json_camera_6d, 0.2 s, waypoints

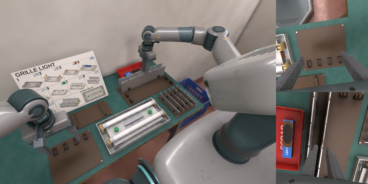R 49 -144 972, -4 68 73, 53 63 -56, 22. L -297 210 567, -3 68 73, -85 37 -38, 100. Base. Camera 734, 3 -68 -73
{"right": {"position": [0.049, -0.144, 0.972], "rotation": [0.848, -0.366, 0.384, 0.529, 0.634, -0.564], "gripper": 0.022}, "left": {"position": [-0.297, 0.210, 0.567], "rotation": [0.531, 0.632, -0.564, -0.847, 0.372, -0.380], "gripper": 0.100}, "base": [0.000, 0.000, 0.000]}

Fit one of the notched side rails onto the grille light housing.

{"right": {"position": [0.048, -0.130, 0.987], "rotation": [0.847, -0.371, 0.381, 0.531, 0.631, -0.566], "gripper": 0.022}, "left": {"position": [-0.297, 0.210, 0.568], "rotation": [0.531, 0.632, -0.564, -0.847, 0.373, -0.380], "gripper": 0.100}, "base": [0.000, 0.001, 0.000]}
